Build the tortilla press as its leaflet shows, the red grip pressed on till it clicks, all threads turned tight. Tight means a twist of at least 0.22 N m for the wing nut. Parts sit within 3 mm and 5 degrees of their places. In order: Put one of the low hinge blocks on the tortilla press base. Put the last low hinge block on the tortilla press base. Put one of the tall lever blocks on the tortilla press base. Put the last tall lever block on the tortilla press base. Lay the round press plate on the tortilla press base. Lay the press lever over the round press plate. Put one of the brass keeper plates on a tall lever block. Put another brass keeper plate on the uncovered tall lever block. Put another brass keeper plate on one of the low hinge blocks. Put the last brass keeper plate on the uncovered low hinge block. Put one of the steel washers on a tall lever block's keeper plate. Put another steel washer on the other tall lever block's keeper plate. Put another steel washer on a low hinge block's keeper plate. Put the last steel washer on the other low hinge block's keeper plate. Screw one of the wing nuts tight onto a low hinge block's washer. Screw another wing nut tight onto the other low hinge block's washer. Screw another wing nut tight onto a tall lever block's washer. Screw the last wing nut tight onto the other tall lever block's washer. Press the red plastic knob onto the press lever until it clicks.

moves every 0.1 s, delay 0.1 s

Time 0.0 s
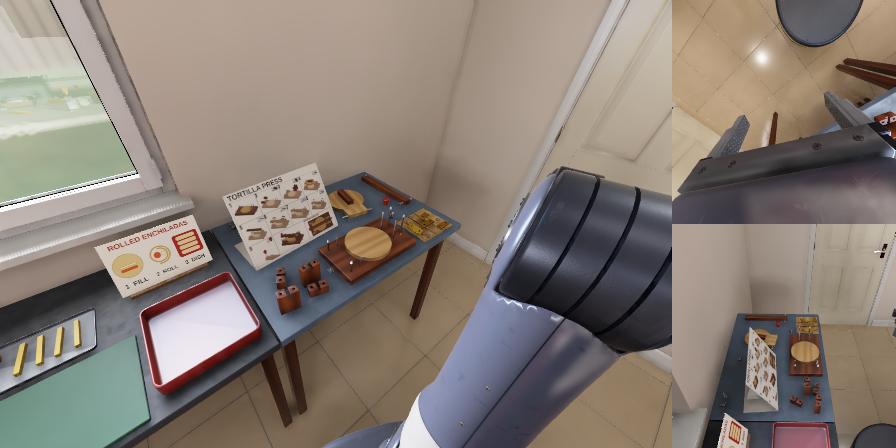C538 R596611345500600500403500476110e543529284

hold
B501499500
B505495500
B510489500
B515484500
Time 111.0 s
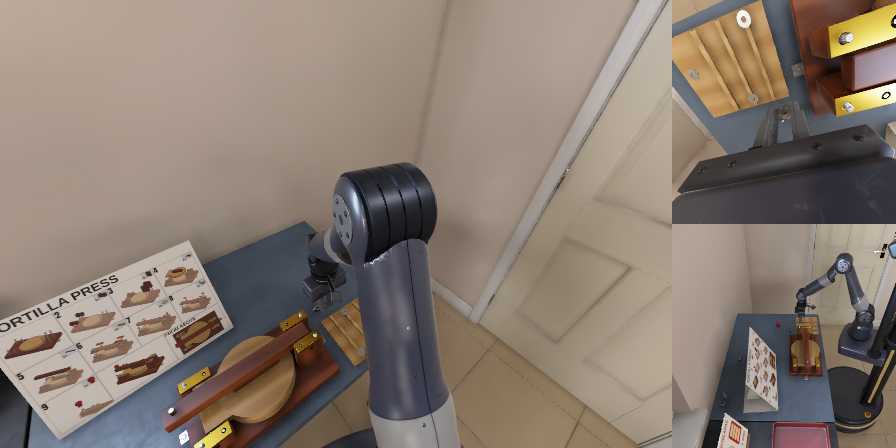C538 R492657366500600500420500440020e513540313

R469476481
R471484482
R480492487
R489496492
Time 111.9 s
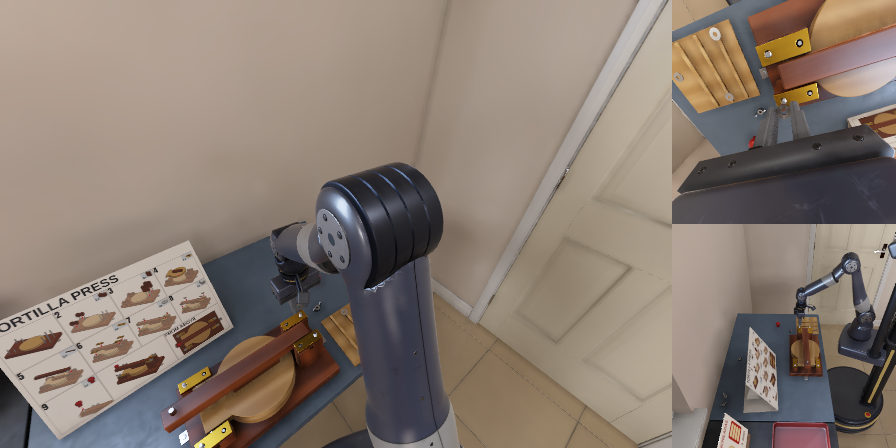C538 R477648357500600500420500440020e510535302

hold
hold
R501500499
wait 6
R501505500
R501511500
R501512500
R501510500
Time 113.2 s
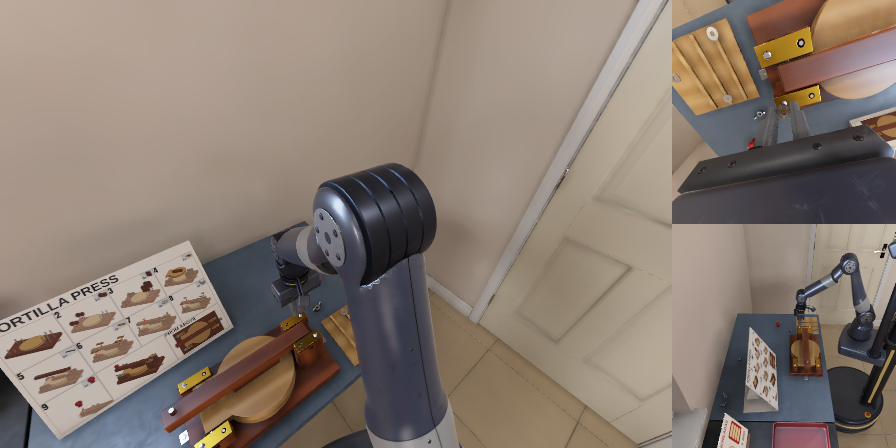C538 R477651357500600500420500440020e509536303

R501508499
R501506499
R501504500
R501504500
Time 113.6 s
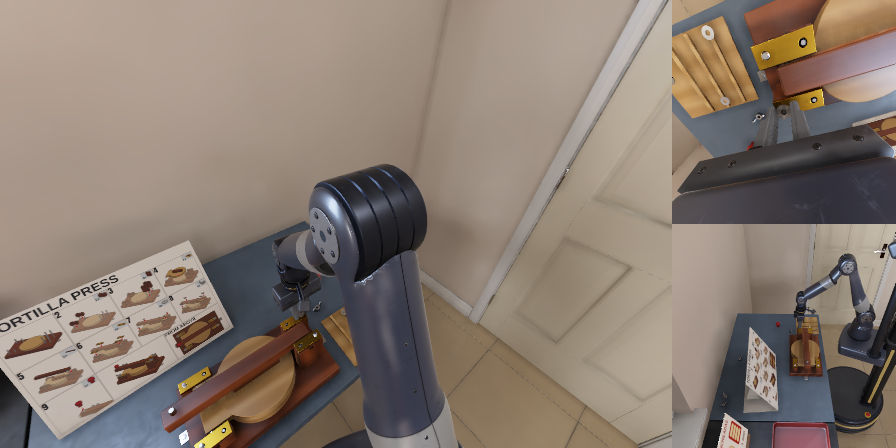C538 R477655357500600500420500440020e508537305

hold
hold
hold
R501501499
R501502499500500500510
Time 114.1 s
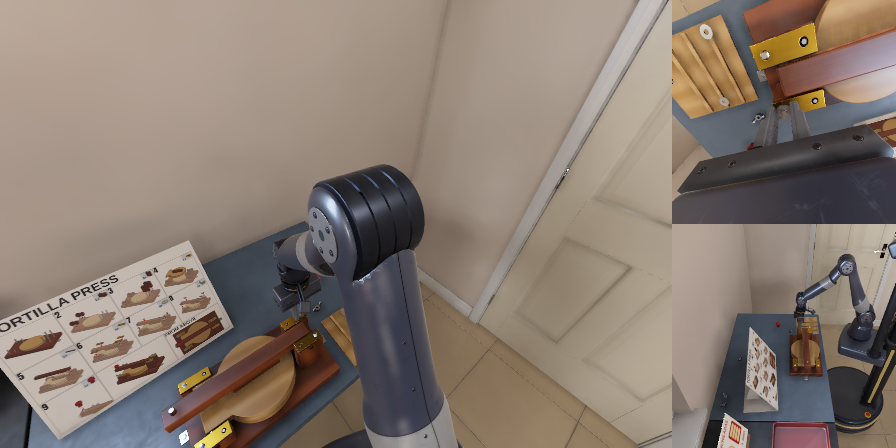C538 R477655357500600500420500440020e508537306

hold
hold
hold
R501498500
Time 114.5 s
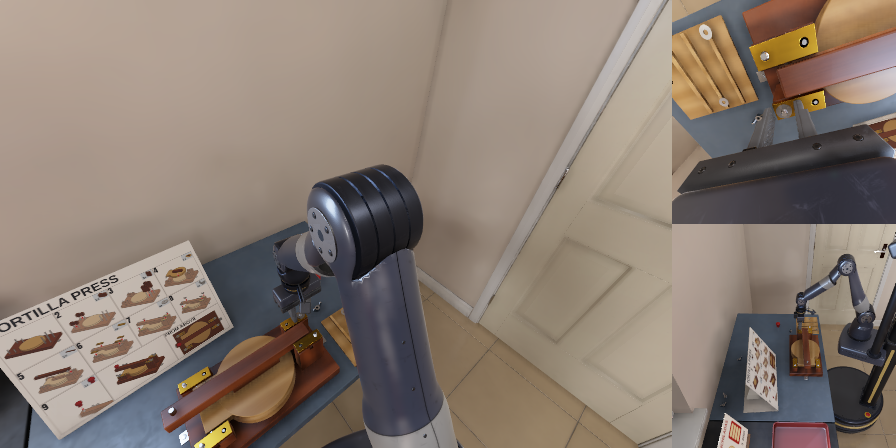C538 R477656357500600500420500440030e507538306

R504491499
R510485497
R525487493
R539493489
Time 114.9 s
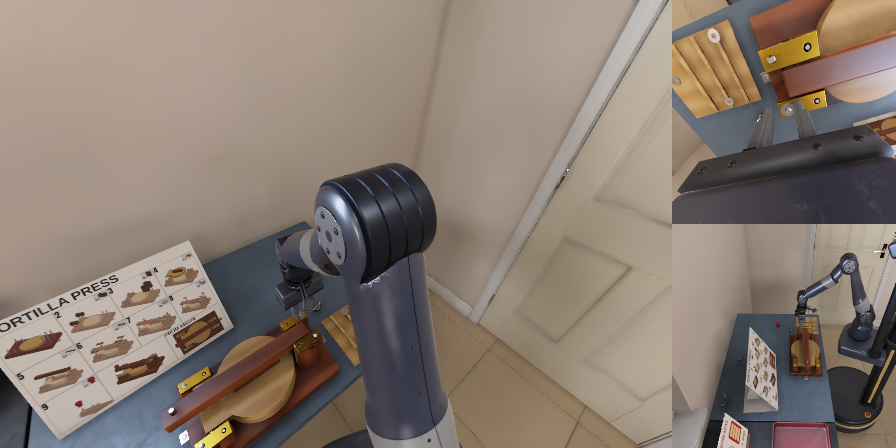C538 R480652356500600500420500440030e510536304

R545501488500499501500
R547509487
R546516488
R543521488500500499500
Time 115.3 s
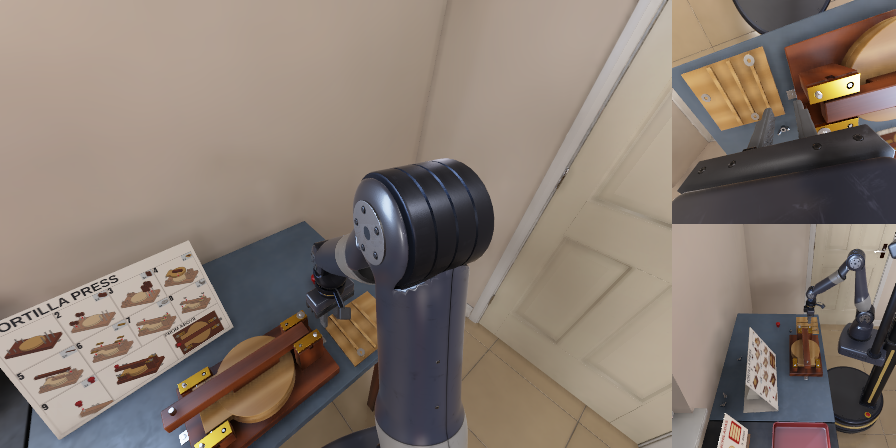C538 R497653351499600500420499440030e518532299

R540527489
R535532490
R525534493
R515532495
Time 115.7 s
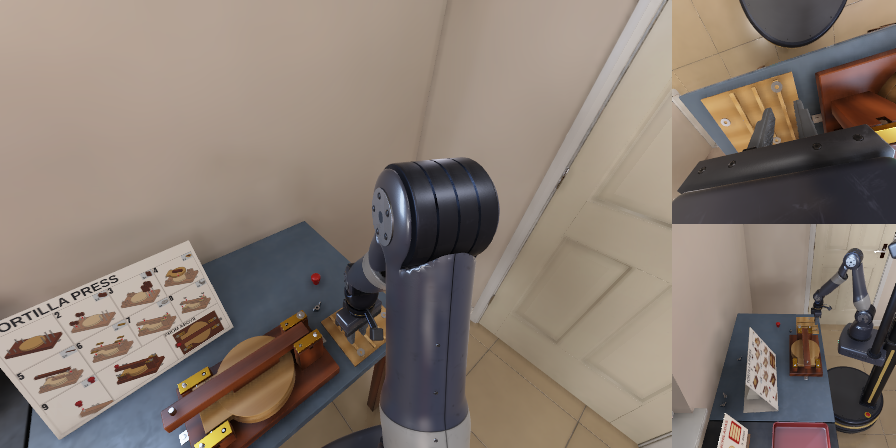C538 R516667346499600500420499440030e523534305

R508523497
R503512499
R501505500
hold
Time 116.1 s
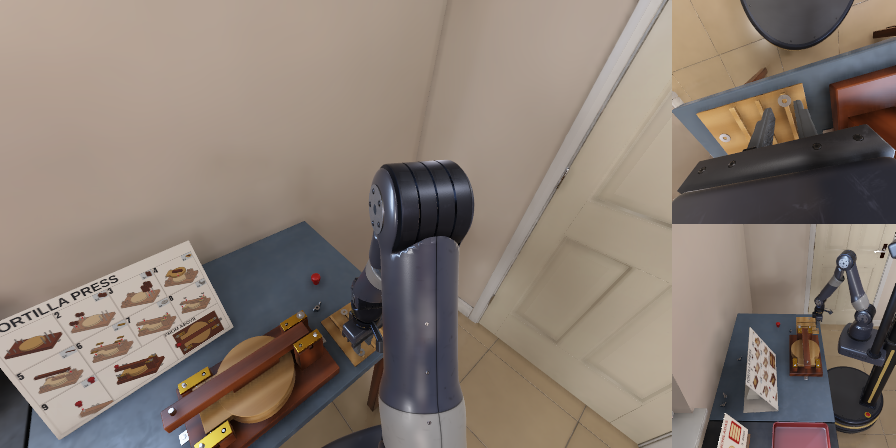C538 R519676345500600500420499440030e523539314

hold
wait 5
R500507499
R499514499
R499516500
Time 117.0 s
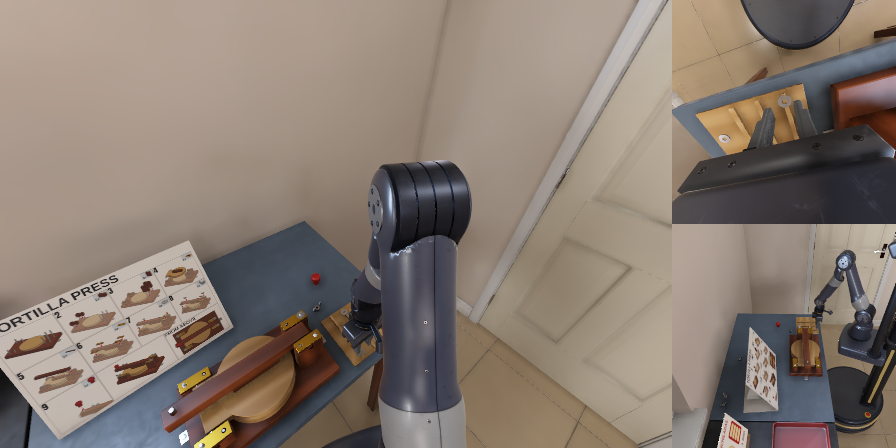C538 R519677345500600500420500440030e523540316

R500515500501501500500
R500512499
R500507499500500500500
hold
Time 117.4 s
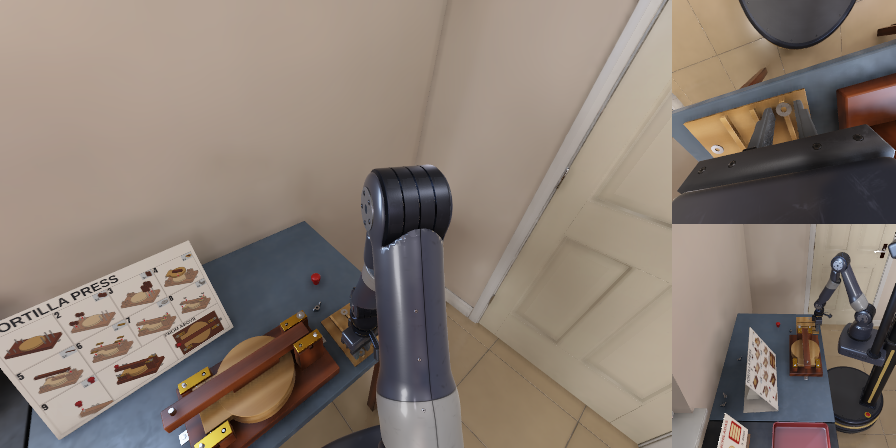C538 R518683345500600500420500440030e522544322

hold
R501500499500500500486
hold
hold
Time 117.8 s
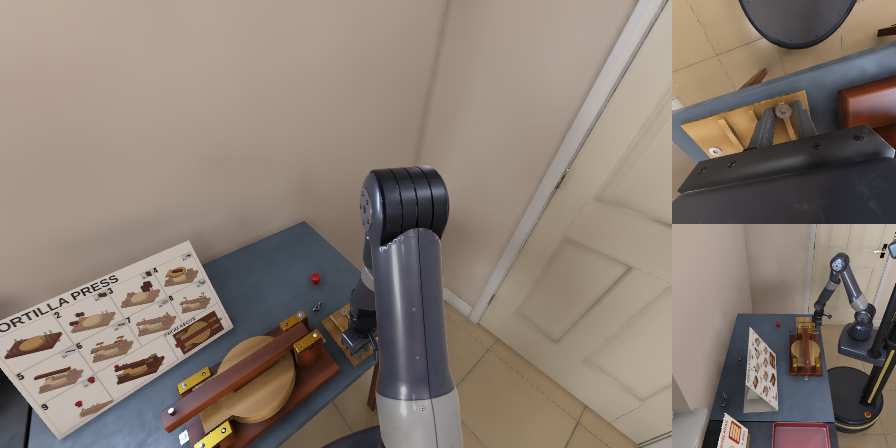C538 R518685345500600500420500440025e522545323

hold
hold
R500499500500500500494
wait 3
R500488499
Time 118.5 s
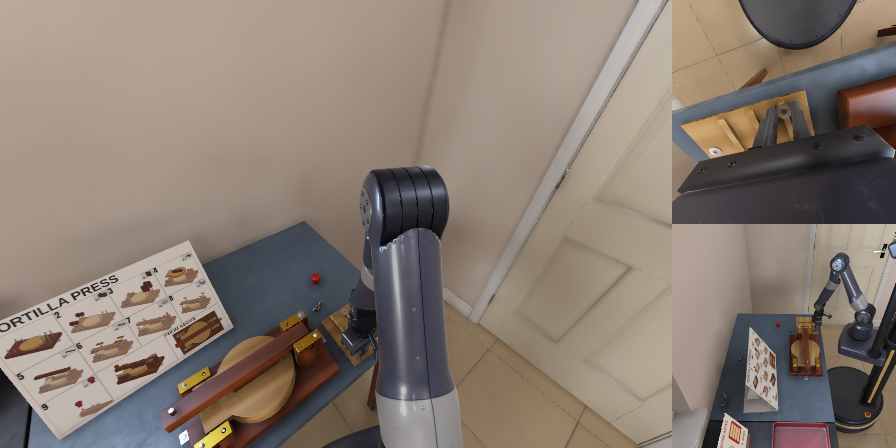C538 R518684345500600500420500440021e522545323

R498475499
R493462499
R487454499
R478453498
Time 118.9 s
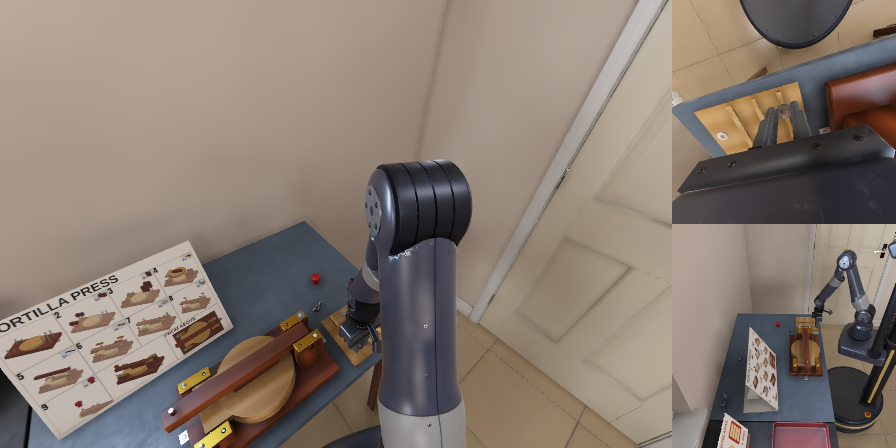C538 R516672345500600500420500440021e522538313

R471457497
R463462497
R459468497
R458477496
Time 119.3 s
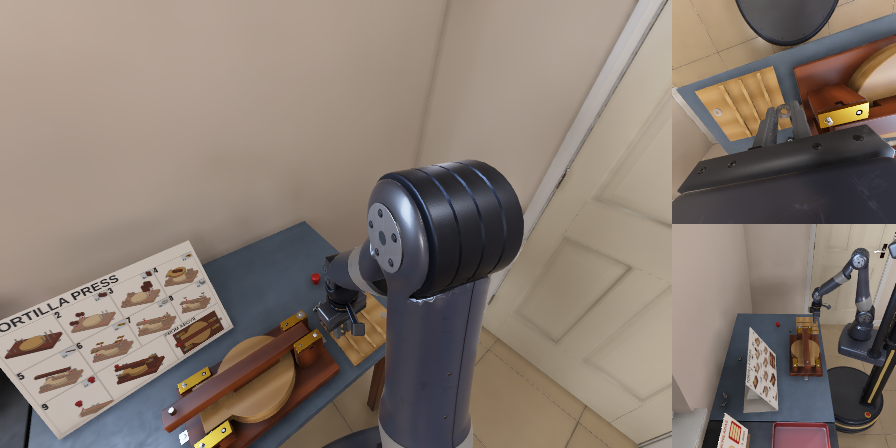C538 R502654344500600501420501440021e521531295

R463485496
R473492498
R485496499
R494499499
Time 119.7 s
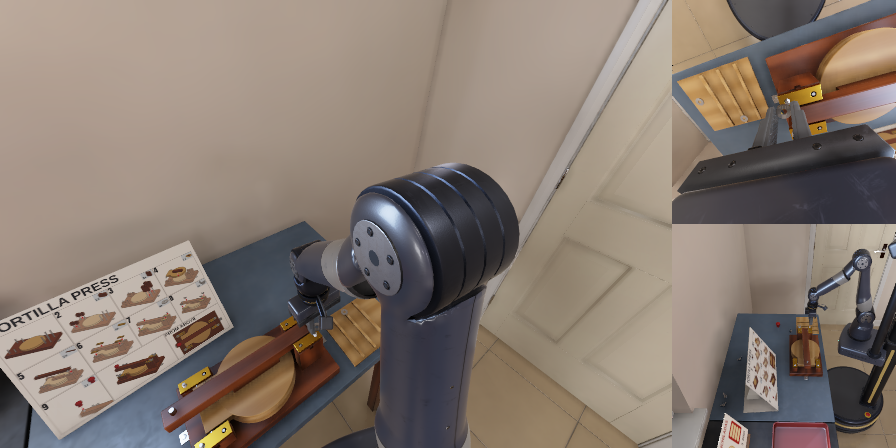C538 R488648343500600500420500440021e518530291

hold
hold
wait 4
R501505500
R502511500
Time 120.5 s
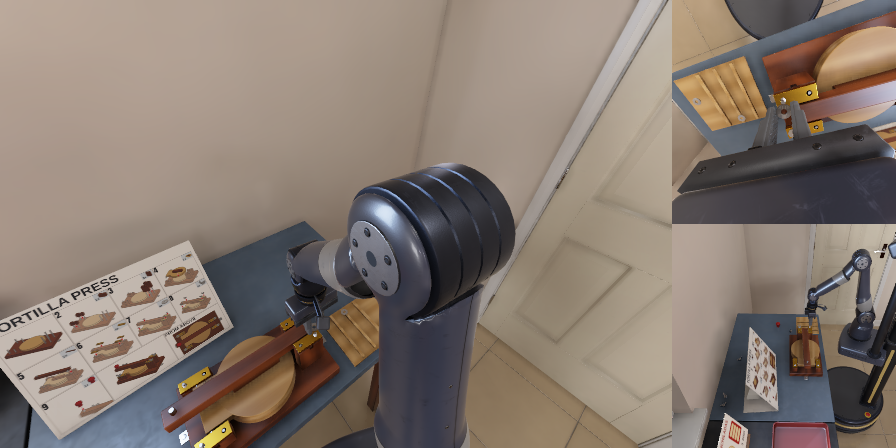C538 R487648343500600500420500440021e517530291

R502513500
R501511500
R501508500
R501505499
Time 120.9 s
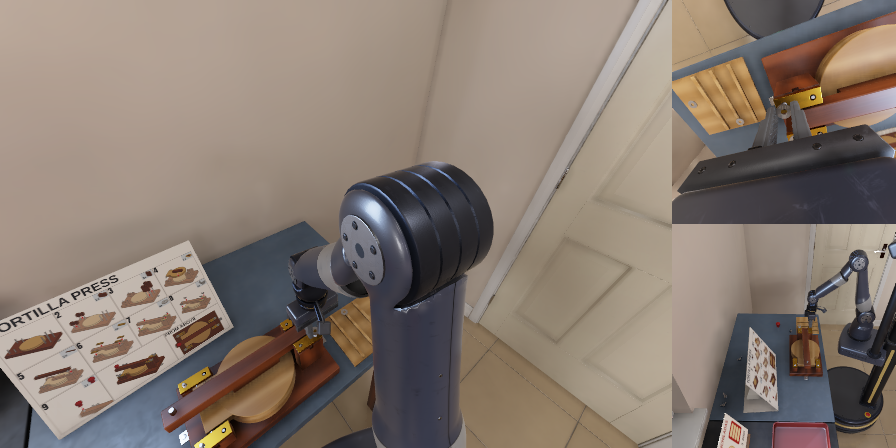C538 R488653343500600500420500440021e515531294

R501504499
R501504500
hold
hold
